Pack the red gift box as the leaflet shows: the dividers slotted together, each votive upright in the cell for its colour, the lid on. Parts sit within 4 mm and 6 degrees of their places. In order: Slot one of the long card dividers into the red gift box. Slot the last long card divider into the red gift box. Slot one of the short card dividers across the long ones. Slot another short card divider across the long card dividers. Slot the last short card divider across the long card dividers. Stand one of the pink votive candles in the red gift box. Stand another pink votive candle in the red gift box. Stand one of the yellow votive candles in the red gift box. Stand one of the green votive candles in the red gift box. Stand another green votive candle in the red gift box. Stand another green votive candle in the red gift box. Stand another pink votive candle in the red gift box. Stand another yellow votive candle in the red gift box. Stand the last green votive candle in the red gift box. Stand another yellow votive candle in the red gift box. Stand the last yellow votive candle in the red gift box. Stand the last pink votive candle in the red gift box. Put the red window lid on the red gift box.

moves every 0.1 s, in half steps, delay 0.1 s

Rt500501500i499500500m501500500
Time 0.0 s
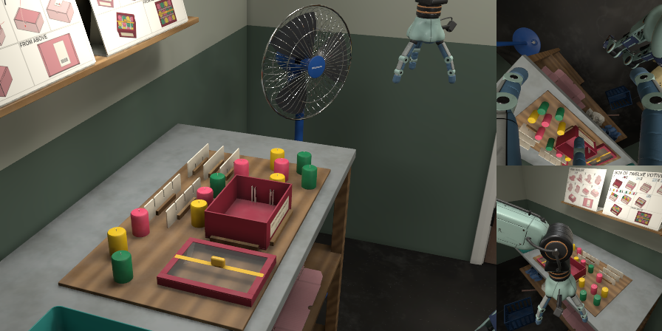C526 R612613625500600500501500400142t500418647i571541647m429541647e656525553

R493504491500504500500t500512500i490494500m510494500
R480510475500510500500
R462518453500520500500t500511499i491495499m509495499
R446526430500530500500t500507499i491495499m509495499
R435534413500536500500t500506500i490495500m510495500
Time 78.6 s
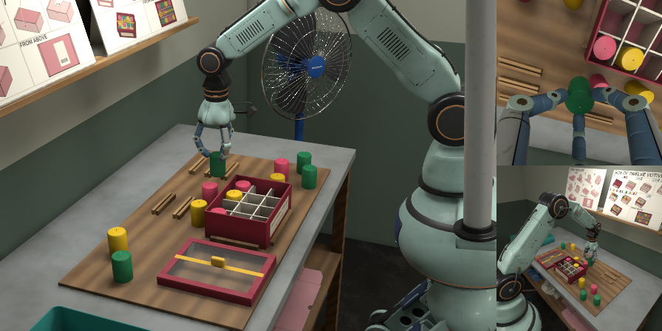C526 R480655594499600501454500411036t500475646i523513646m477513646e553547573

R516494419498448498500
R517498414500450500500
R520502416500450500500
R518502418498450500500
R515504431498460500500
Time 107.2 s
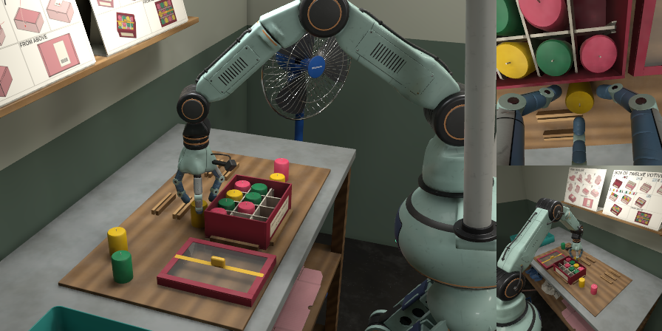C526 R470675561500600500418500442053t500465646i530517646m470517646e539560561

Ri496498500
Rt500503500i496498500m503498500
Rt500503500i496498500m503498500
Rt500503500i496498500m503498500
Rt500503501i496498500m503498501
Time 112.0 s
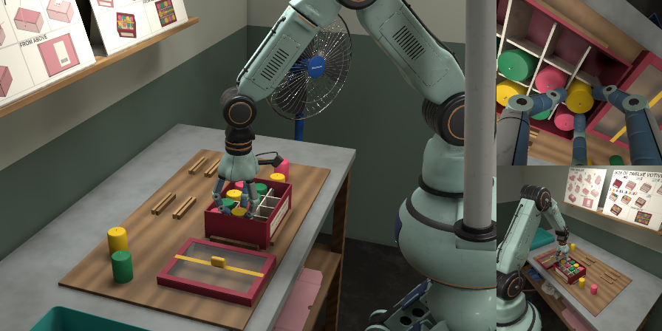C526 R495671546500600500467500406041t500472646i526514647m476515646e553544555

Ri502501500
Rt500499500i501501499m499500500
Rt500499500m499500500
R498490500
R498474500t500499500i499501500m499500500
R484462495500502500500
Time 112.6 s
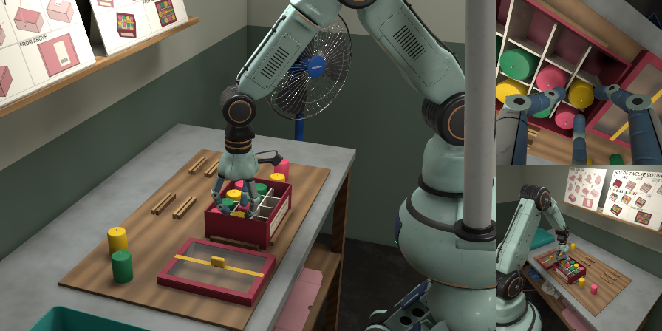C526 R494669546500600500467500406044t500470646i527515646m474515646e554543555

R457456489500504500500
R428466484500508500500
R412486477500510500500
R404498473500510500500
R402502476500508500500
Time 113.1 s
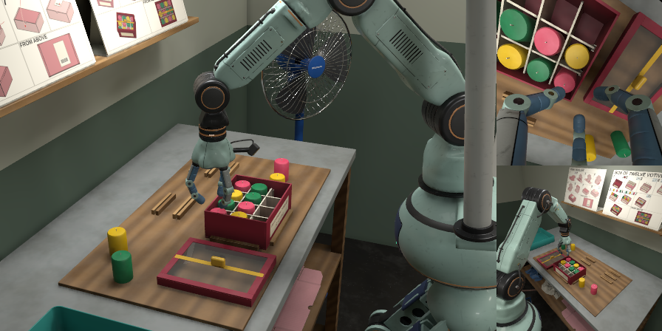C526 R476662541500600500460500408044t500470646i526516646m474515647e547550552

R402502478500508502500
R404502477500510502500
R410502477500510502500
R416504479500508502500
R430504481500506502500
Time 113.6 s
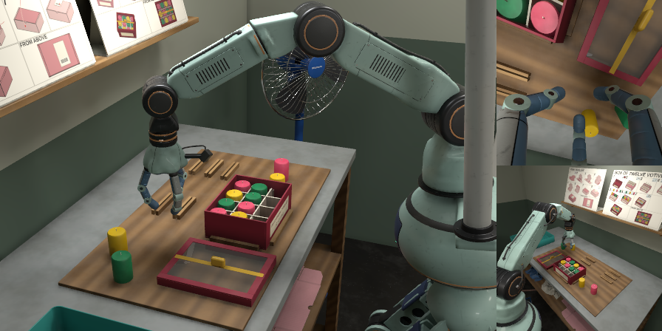C526 R451662535501600500452500412044t500470646i526516646m474515647e532572548

R449504486500504502500
R467504493
R486502497
hold
hold
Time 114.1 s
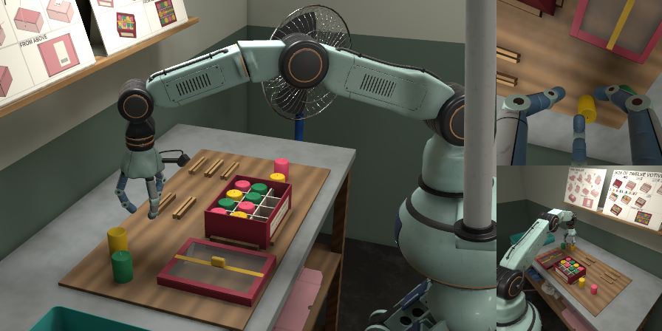C526 R443663533500600500451500413044t500470646i526516646m474515647e527583546

hold
B500502500
B500507500
B500514500
B500521500
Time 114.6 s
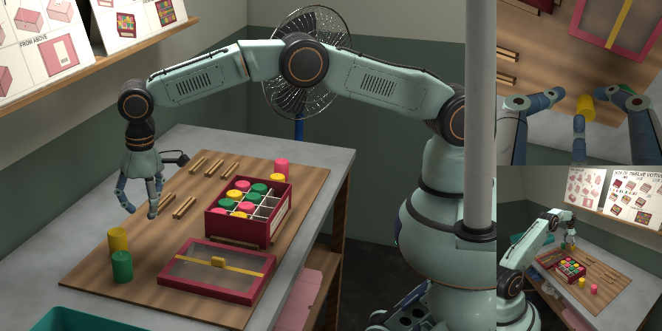C526 R443663531500600500451500413044t500470646i526516646m474515647e527582545

B499527500
B499531501
B500533501
B500533500
B500531500
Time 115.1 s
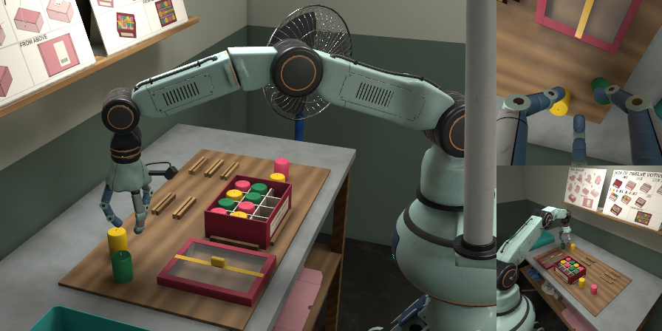C526 R437663514500600500451500413044t500470646i526516646m474515647e521582527

B500528500
B500523500
B500516500
B500509500
hold
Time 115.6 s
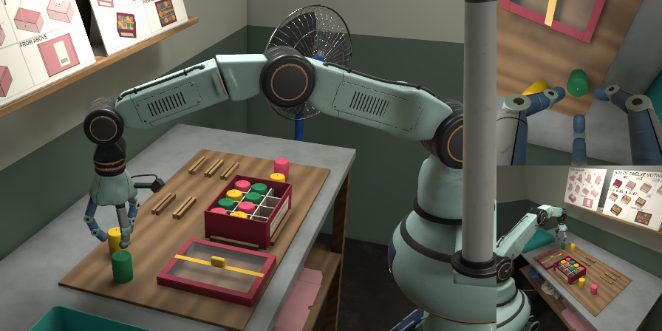C526 R433663503500600500451500413044t500470646i526516646m474515647e518582517

hold
hold
hold
hold
R500516502t500495500i504502500m496502500
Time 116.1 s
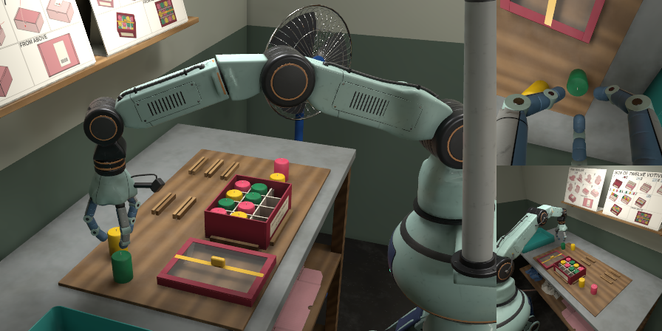C526 R434663504500600500451500413044t500470646i526516646m474515647e518582517

R500532504
R500542504
R500542504m498501500
R500538502
R500530500
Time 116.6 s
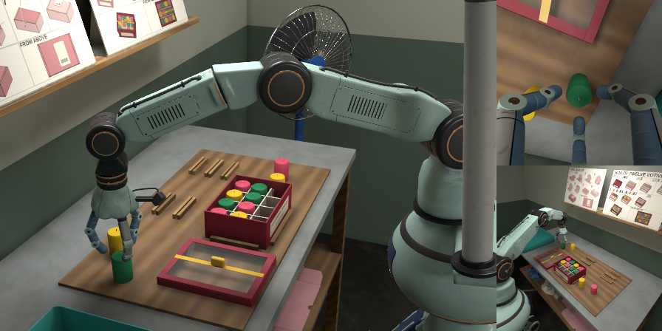C526 R434673505500600500451500413054t500465646i530518646m470517647e516586517

R500518500
hold
hold
hold
Rt500504500i496497500m504498500
hold
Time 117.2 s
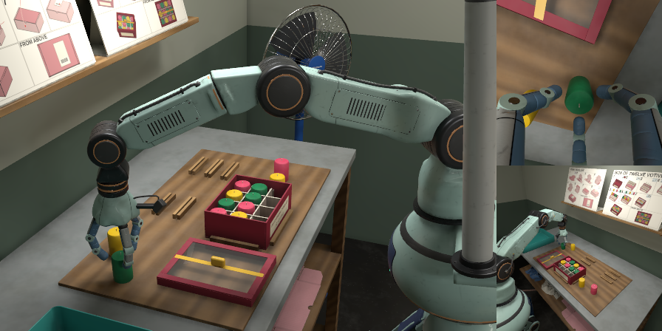C526 R434675505500600500451500413054t500465646i530518646m470517647e516587517

Rt500504500m504498500
Rt500504500i496498500m504498500
Rt500504500i496498500m504498500
Rt500504500i496498500m504498500
Rt500504500i496498500m504497500
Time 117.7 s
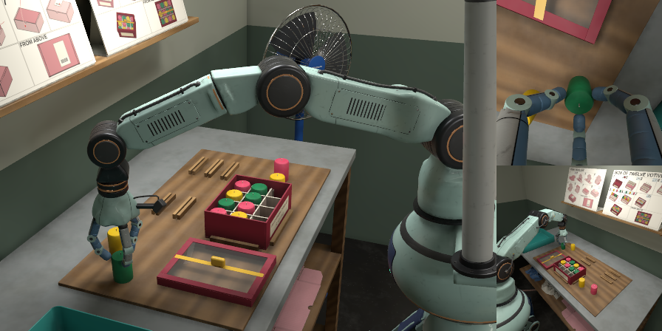C526 R434675505500600500451500413040t500472646i524514647m475514647e516587517

Rt500501500i499499499m501499499
Rt500505498i493496497m507496497
Rt500510496i486492494m514492494
Rt500513495i483490492m517490492
Ri484491493
R500488500
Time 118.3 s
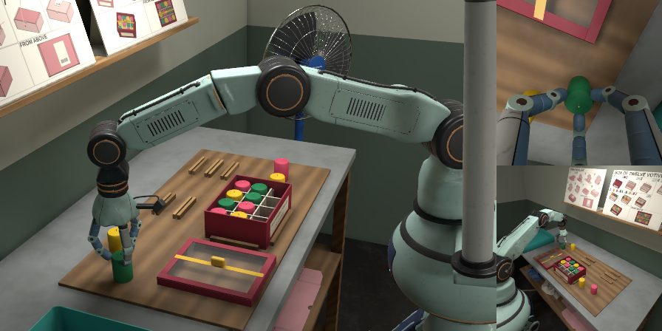C526 R434675505500600500451500413036t500473646i523513646m477513646e516587517

R500470500
R504448504500502500500m515491493
R515426507
R533420515
R556428526500502500500
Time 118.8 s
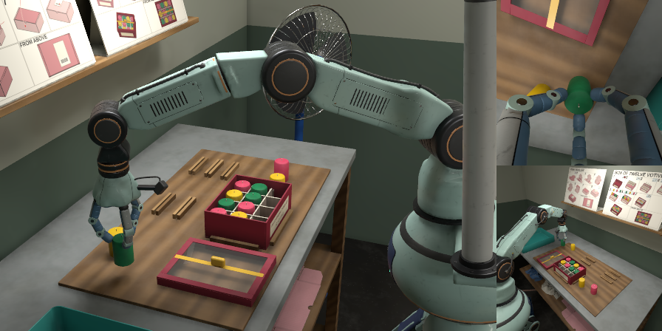C526 R437661506500600500450500413036t500473646i522513646m477513646e520575519

R575450536
R588472543500504498500
R594488549
R594496549500504498500
R596498547
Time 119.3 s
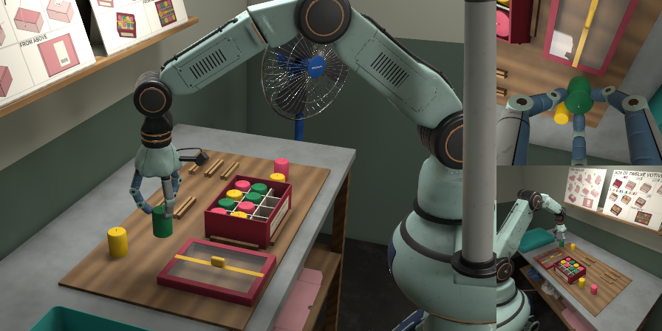C526 R460653518499600500448499415036t500473646i522513646m477513646e537550526

R594498545500504498500
R594498547
R596500547502502498500
R594500547502504498500
R592500545
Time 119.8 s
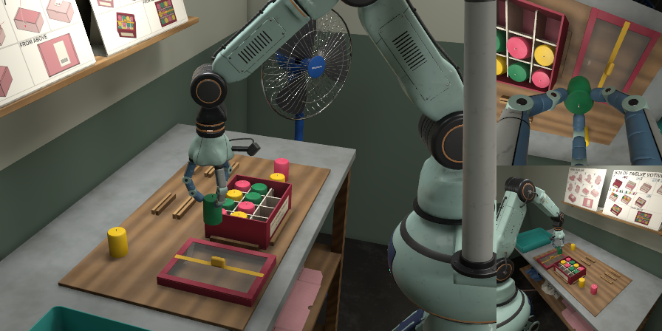C526 R485653531499600500445500416036t500473646i522513646m477513646e554536532

R586502541500502498500
R579502540500504498500
R565502533
R550504524
R531502516
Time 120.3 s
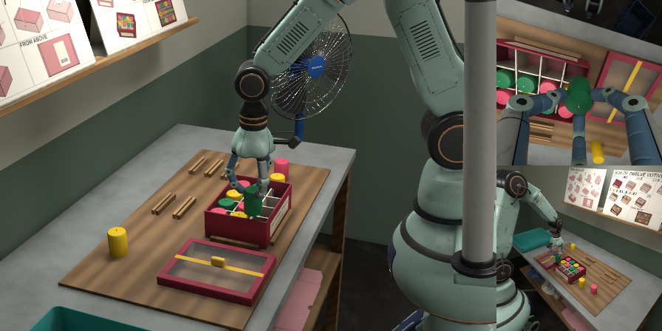C526 R504654540500600500443500418036t500473646i522513646m477513646e565530534

hold
hold
hold
R500500500
R500502500
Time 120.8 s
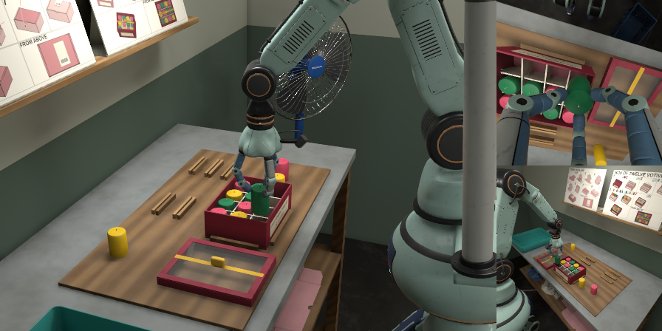C526 R506654541500600500443500418036t500473646i522513646m477513646e567529535

R498516500
R496534498
R498548498
R500552500
R500548500
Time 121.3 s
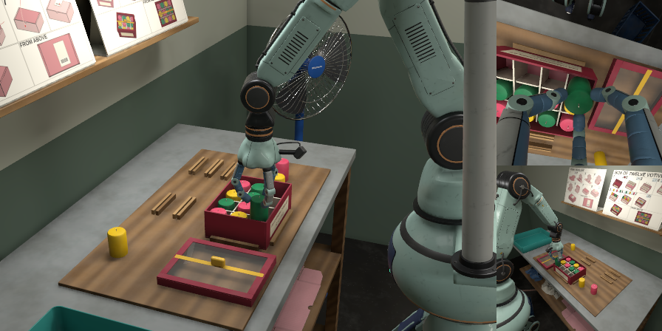C526 R506664541501600500443500418036t500473646i522513646m477513646e560533536

R500536500i486490493m515492493
R500520500
hold
hold
hold
Rt500506498i492496497m507496497
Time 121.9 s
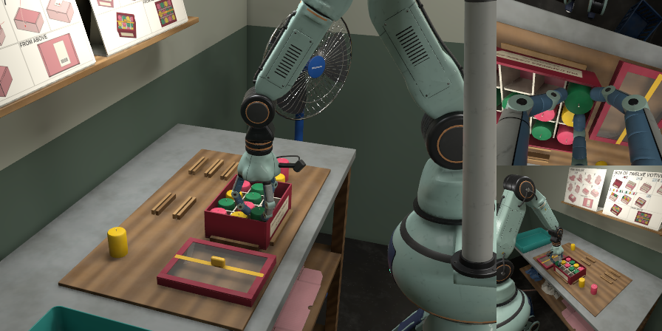C526 R506669541500600500443500418036t500473646i523512646m478513646e556535536

Rt500501500i499500500m501500500
Rt500498500i502501500m498501500
Rt500498500
hold
hold
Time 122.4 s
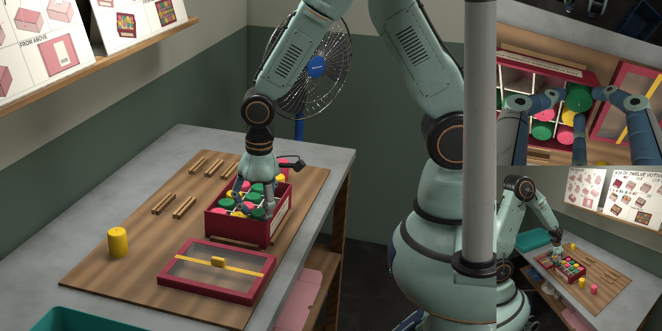C526 R506669541500600500443500418041t500471646i525513646m476514646e556535536

R500490500t500499500i501501500m499501500
R500470500m498501500
R488446499i501502500
R469430494500502500500
R441436491500504500500
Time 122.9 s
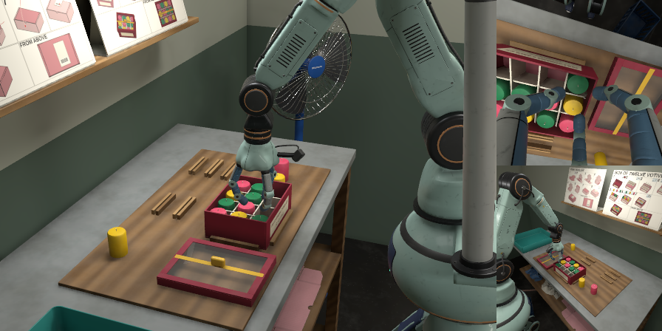C526 R503658541500600500443500418044t500470646i526515646m474515646e562532535

R413462487500506500500
R394484484500506500500
R388496485500506500500
R388500483500506500500
R388502483500506502500
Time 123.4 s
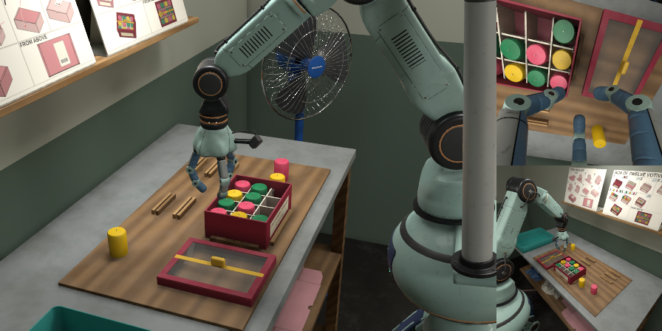C526 R476653536501600500438501421044t500470646i526515646m474515646e547541534

R390502483500506502500
R390502483500506502500
R388502483500506502500
R388500483500506502500
R392504484500506502500
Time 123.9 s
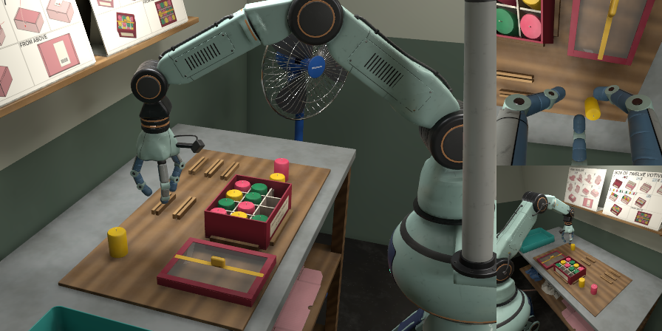C526 R446653532501600500434501425044t500470646i526515646m474515646e528562531

R403510486498506502500
R417520488498506504500
R441542493500504504500
R463562495500504502500
R482560497
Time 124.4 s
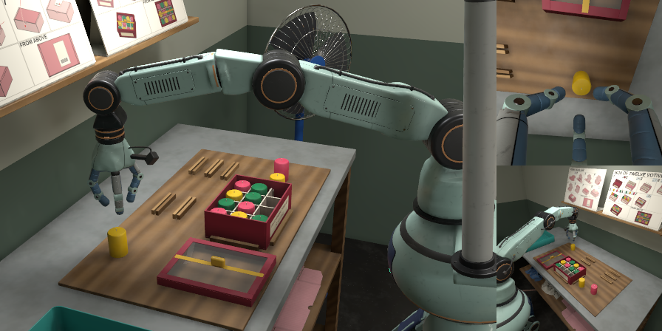C526 R427661528501600500430500428044t500470646i526515646m474515646e514593529

R494548500
R498522500
R500506500
R500500500
hold
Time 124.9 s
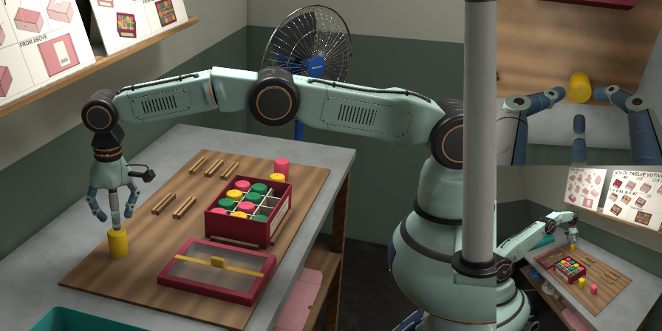C526 R427667528500600500430500428044t500470646i526515646m474515646e513596529

hold
R498502500t500498500i502501500m498501500
R498516500t500495500i504502500m496502500
R498530498
R498536500
R500532500
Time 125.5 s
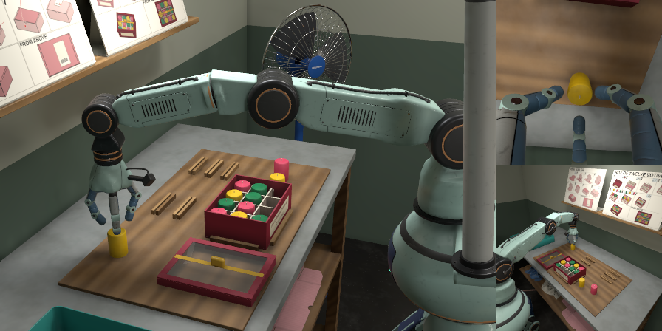C526 R426672528500600500430500428052t500466646i529517646m471517646e513599529

R500518500
hold
R500500500
hold
Rt500504500i496498500m503498500
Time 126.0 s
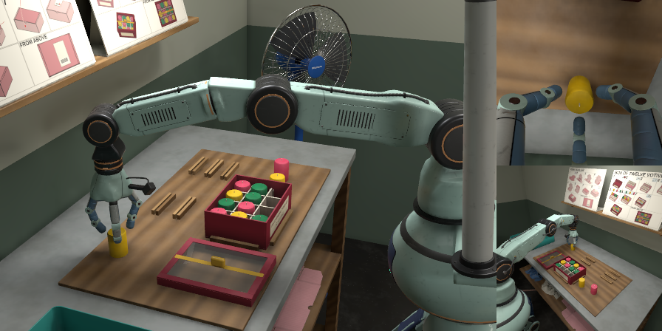C526 R426675528500600500430500428053t500465646i530517646m470517646e512600529

hold
Rt500504500
Rt500504500i497498500m503498500
Rt500504500i497498500m503498500
Rt500504500i497498500
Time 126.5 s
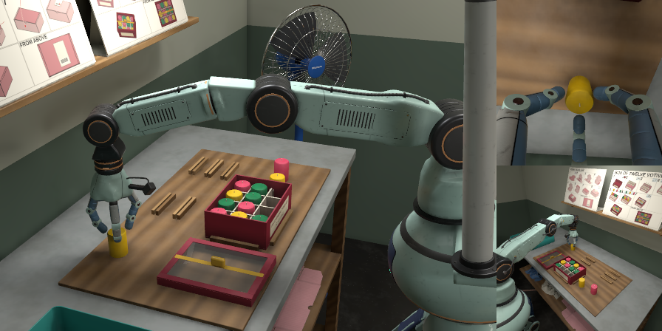C526 R426675528500600500430500428043t500471646i526515646m474515646e512600529

Rt500504500i497498500m503498500
Rt500502500i501500500m503498500
Rt500501500i499499500m501500500
Rt500505498i493496497m506497498
Rt500509497i487493495m511494496
hold
R500496500t500509497m511494496
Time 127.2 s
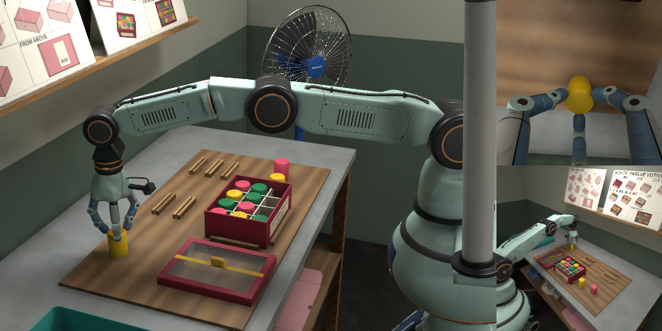C526 R426675528500600500430500428037t500474646i523513646m477514646e512600529

R500480500
R502458500
R514430503500502500500i489493496
R529414508t500509496i488493495m511493495
R554422518500502500500t500511496i487492495m513492495
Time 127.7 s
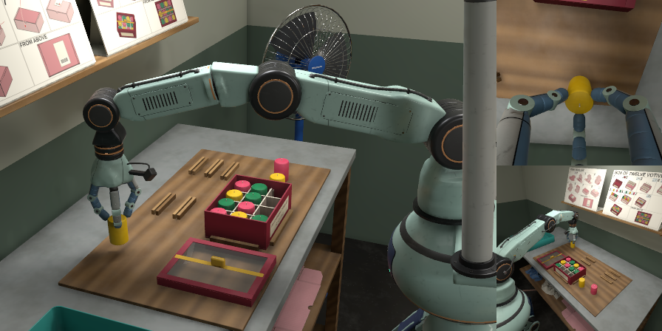C526 R428664529500600500430500429037t500474646i523513646m477514646e514593529

R578442524t500512495i485491493m515491493
R597466529500504498500t500512495i484490493m516491493
R607486530
R609496530500504498500
R609498530
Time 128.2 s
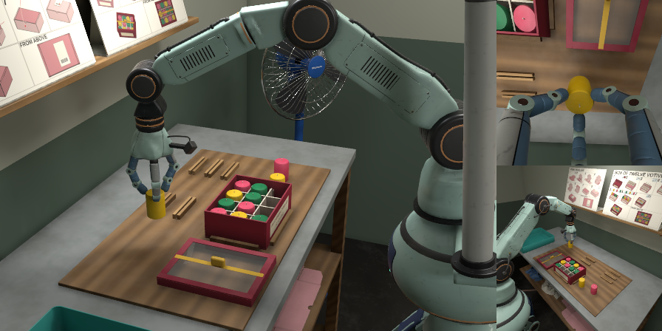C526 R454653537499600500427499431036t500475646i523513646m477513646e534554534

R611500529500502498500
R609500532502504498500
R609500532
R607500530500502498500
R607500530500504498500
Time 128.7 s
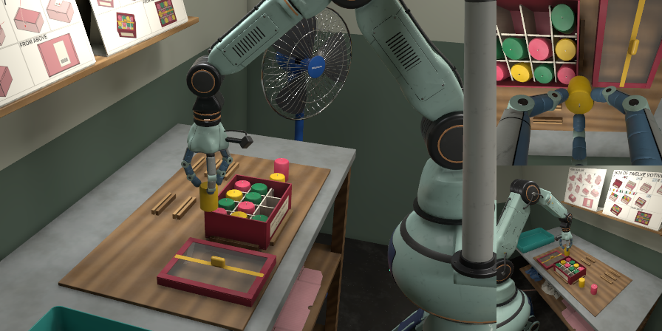C526 R483653545499600500426499433036t500475646i523513646m477513646e553537537

R603500530
R594502527500502498500
R584504523500502498500
R566504519
R547504514
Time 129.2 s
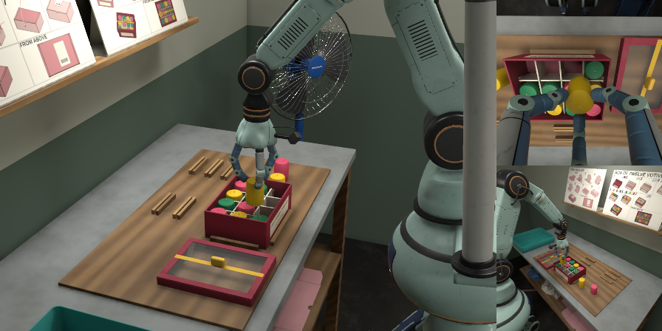C526 R507654552499600500424499435036t500475646i523513646m477513646e567529538

R525502508
hold
R500500500500500498500
hold
R500502498
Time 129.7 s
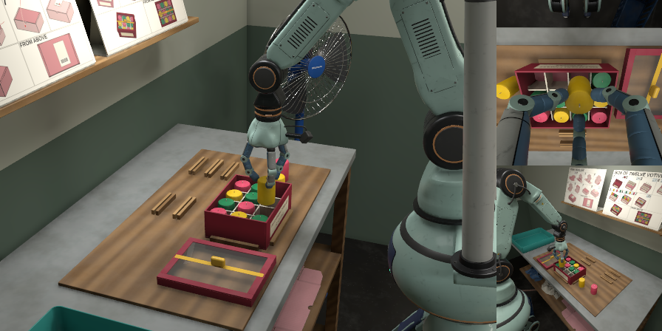C526 R510654553500600500424500435036t500475646i523513646m477513646e569529538

R500512498
R500526500
R500538500
R500546500
R498548500
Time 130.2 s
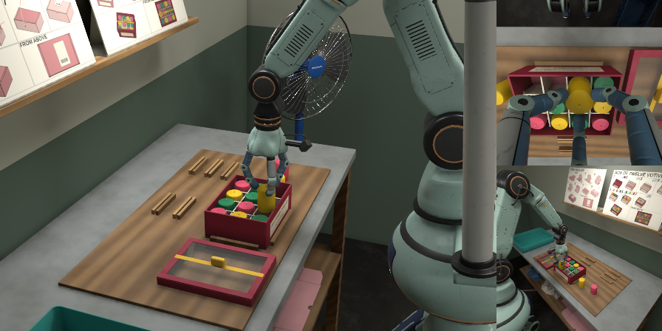C526 R510662553500600500424500435036t500475646i523513646m477513646e563532539

R498546502
R500538502
R500528500
R500514498
hold
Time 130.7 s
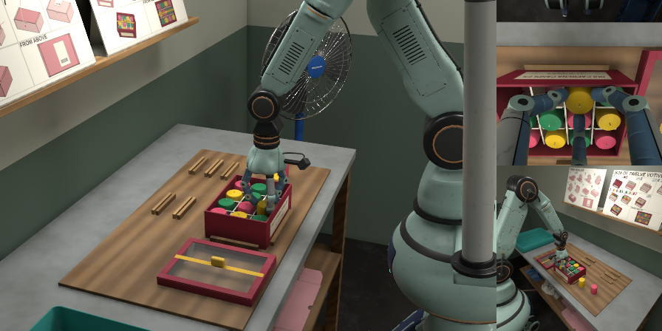C526 R510671553500600500424500435036t500475646i523513646m477513646e557536541

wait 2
Rt500506498i492495497m508495497
Rt500499500i499500500m501500500
Rt500498500i502501500m498501500
Rt500498500i502501500
hold
Rt500499500
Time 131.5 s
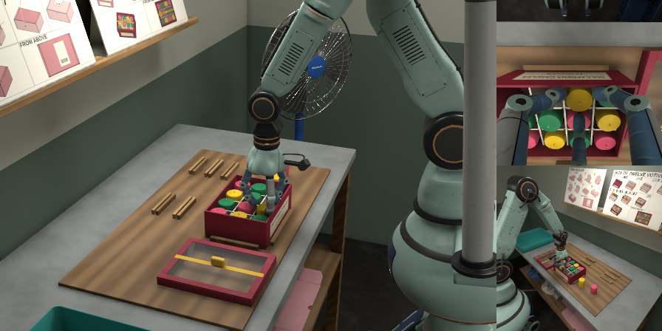C526 R510671553500600500424500435041t500472646i525514646m475514646e557536541

R500490502t500498500
R500472502i501501500m499501500
R506464522500498502500
R512470555500494500500t500499500
R519482583500490500500
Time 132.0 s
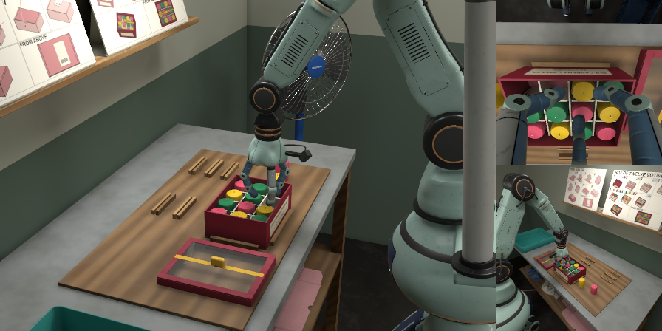C526 R511665559499600500426500433044t500470646i526515646m474515646e562533542

R520492597500488500500i501500500
R520498601500488498500
R522502601500488498500
R520506597502490500500
R519512589502490500500
